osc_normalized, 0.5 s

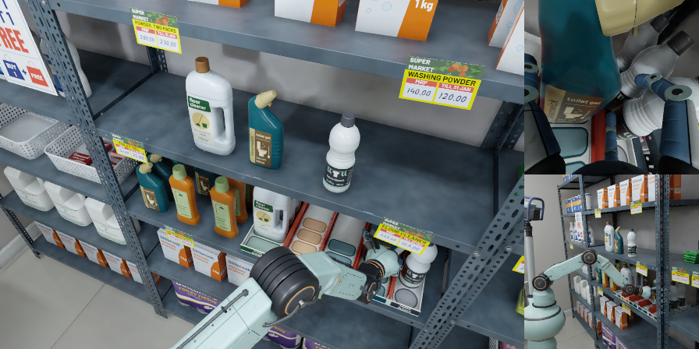R 722 -379 115, 90 -30 -30, -30 -95 6, 117, tips 0 -105 133, 40 23 146, -42 23 146. Base. Camera -69 -287 1071, 66 30 -69, 41 -91 0

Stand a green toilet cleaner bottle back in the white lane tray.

[-0.047, 0.019, 0.000, 0.000, 0.000, 0.000, -0.60, 0.000, 0.024, 0.019, 0.000, 0.000, 0.000, 0.000, 0.000, 0.000, 0.000, 0.000, 0.000]
